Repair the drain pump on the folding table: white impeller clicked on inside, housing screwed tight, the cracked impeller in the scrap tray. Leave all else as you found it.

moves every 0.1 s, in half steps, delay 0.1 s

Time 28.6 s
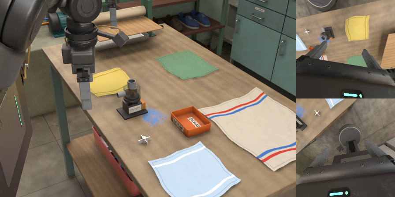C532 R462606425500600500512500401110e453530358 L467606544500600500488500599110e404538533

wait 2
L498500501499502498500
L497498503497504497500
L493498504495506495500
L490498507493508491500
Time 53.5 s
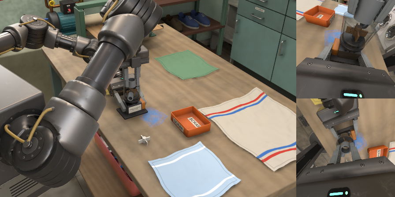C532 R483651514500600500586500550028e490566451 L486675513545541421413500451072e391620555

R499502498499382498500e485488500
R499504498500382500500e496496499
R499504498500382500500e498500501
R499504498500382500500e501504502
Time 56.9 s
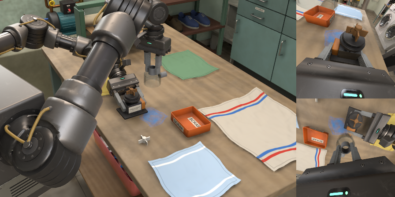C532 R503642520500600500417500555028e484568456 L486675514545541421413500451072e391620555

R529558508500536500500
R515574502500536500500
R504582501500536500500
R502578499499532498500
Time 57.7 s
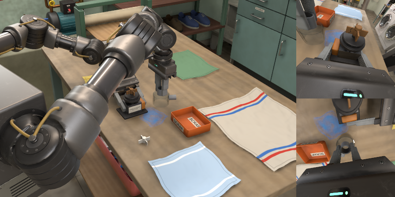C532 R510665522500600499448500585028e491586461 L486675514545541421413500451072e391620555

hold
R501500498500500500500
hold
R500500500
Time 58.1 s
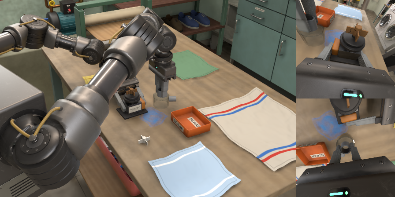C532 R510666522500600500450500586028e492587460 L486675514545541421413500451072e391620555

hold
R500502500
R500508500
R502512499
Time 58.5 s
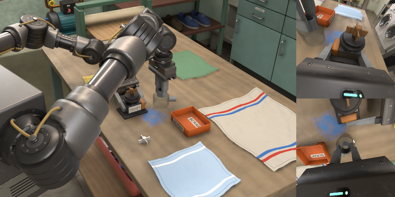C532 R510666522500600500449500586028e491587460 L486675514545541421413500451072e391620555

R502514499
R502512499500500500529
hold
hold
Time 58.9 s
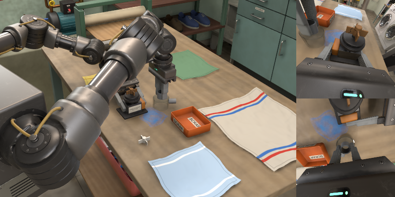C532 R510669522500600500449500586028e492588461 L486675514545541421413500451072e391620555

hold
hold
hold
hold
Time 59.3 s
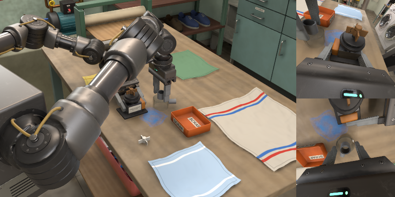C532 R510669522500600500449500586057e492588461 L486675514545541421413500451072e391620555

hold
R499484498
R499468498
R500444500
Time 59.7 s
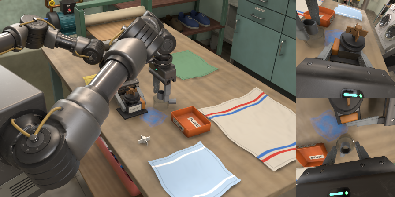C532 R510668522500600500449500586057e492588461 L486675514545541421413500451072e391620555

R495432497
R473432491
R447446482
R424470473500502500500
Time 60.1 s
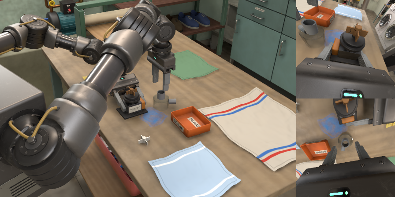C532 R507656522500600500449500586057e489580459 L486675514545541421413500451072e391620555

R411488471
R411498473501502502500
R423504476e504476484
R448518483e500488494
